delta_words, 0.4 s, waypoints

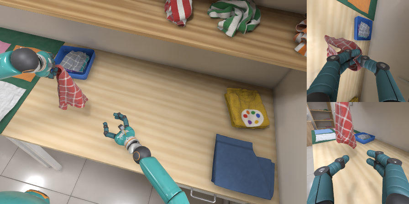R -141 881 447, -61 24 75, 76 -10 65, 42, tips 0 -30 146, 12 29 147, -12 29 147. L -364 672 577, -7 80 60, 12 -59 80, 0, tips 0 1 140, 12 -3 144, -12 -7 145. Base. Camera 1842, 5 84 53, 100 -6 0

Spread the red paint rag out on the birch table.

R left 6 up 1 away 3 cw 3 tipleft 6 open 1t500499500i500500500m500501500 L right 29 up 21 away 2 tipaway 3 cw 2t500483489i500515491m500519490
